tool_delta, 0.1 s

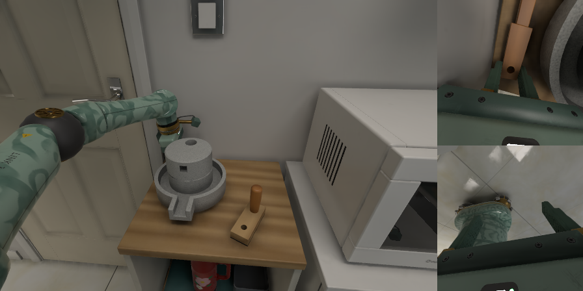R 392 626 -8, -12 97 -19, 85 0 -53, 110. L -139 413 611, 11 99 13, -6 13 -99, 29. Base. Head 32 30. Camera 1231, 0 51 86, 100 0 0

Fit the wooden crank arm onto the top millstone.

R500500500 L503498482500500500471 B500500500
